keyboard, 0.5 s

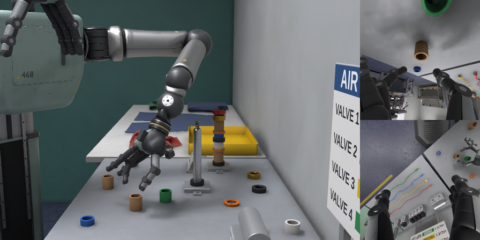R -267 8 842, 0 100 0, 60 0 80, 126, tips 0 -75 145, 23 74 147, 0 74 147, -23 74 147. L -123 365 1106, -41 83 -39, 69 0 -73, 56, tips 0 37 145, 23 -102 129, 0 -36 147, -23 -98 133. Base. Camera 445, 0 18 98, 100 0 0

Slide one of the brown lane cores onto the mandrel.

L> f11
